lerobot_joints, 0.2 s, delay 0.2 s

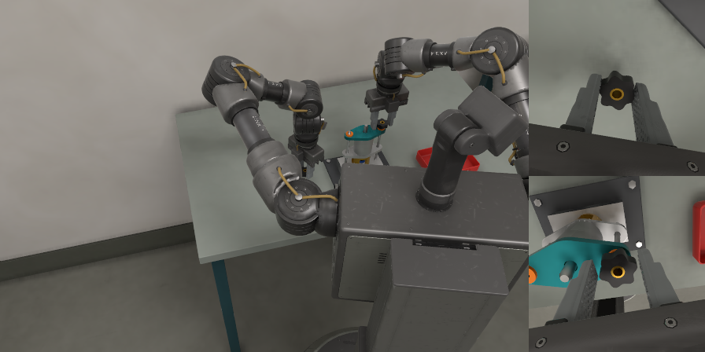R joints 126 -14 -127 79 -50 43 -17, 529 50 194, 0 0 -100, 40 -92 0, 42. L joints 109 37 -123 121 -64 2 126, 450 266 49, 0 0 -100, -69 -72 0, 32. Torso joints 683. Base. Camera -578 223 1172, 66 11 -74, 12 -99 -4
{"right_j1.pos": 126.4, "right_j2.pos": -13.8, "right_j3.pos": -127.1, "right_j4.pos": 78.8, "right_j5.pos": -49.7, "right_j6.pos": 42.9, "right_j7.pos": -17.0, "right_grip.pos": 38, "left_j1.pos": 108.6, "left_j2.pos": 36.9, "left_j3.pos": -122.8, "left_j4.pos": 120.9, "left_j5.pos": -64.2, "left_j6.pos": 2.0, "left_j7.pos": 126.4, "left_grip.pos": 29, "t1.pos": 683.0, "forward.pos": 0.0, "left.pos": 0.0, "turn_left.pos": 0.0}

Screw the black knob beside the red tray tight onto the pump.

{"right_j1.pos": 126.2, "right_j2.pos": -13.8, "right_j3.pos": -126.8, "right_j4.pos": 78.6, "right_j5.pos": -50.3, "right_j6.pos": 42.8, "right_j7.pos": -15.2, "right_grip.pos": 21, "left_j1.pos": 108.6, "left_j2.pos": 36.9, "left_j3.pos": -122.8, "left_j4.pos": 120.9, "left_j5.pos": -64.2, "left_j6.pos": 2.0, "left_j7.pos": 126.3, "left_grip.pos": 20, "t1.pos": 683.0, "forward.pos": 0.0, "left.pos": 0.0, "turn_left.pos": 0.0}
